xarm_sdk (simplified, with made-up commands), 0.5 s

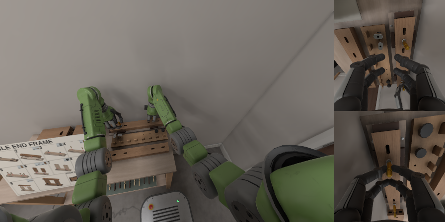R 619 18 938, 2 21 -98, -100 9 0, 5, tips 18 -10 146, 18 11 146, -18 4 145, -18 -5 145. L 567 226 997, -2 -21 -98, 99 -13 0, 19, tips 19 18 146, 18 -18 146, -18 -18 146, -18 18 146. Base. Camera 113 -12 1592, 65 -11 -75, -17 -98 0
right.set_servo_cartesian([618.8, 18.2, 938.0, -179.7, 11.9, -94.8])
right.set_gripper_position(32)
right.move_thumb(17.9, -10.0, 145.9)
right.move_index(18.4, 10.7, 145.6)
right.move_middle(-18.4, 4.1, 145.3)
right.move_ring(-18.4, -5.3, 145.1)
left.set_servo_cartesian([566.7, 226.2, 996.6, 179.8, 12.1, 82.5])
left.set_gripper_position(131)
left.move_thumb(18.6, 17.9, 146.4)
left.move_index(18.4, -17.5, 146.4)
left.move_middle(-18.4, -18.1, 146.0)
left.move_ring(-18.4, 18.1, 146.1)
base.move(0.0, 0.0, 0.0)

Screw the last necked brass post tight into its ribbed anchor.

right.set_servo_cartesian([629.9, 11.2, 936.8, -180.0, 12.3, -140.3])
right.set_gripper_position(0)
right.move_thumb(18.0, 17.8, 128.3)
right.move_index(18.4, -27.7, 119.1)
right.move_middle(-18.4, -32.2, 117.1)
right.move_ring(-18.4, 31.0, 117.9)
left.set_servo_cartesian([566.4, 226.4, 996.8, 179.8, 12.1, 82.5])
left.move_index(18.4, -17.8, 146.4)
left.move_middle(-18.4, -17.7, 146.1)
left.move_ring(-18.4, 17.6, 145.9)
base.move(0.0, 0.1, 0.0)
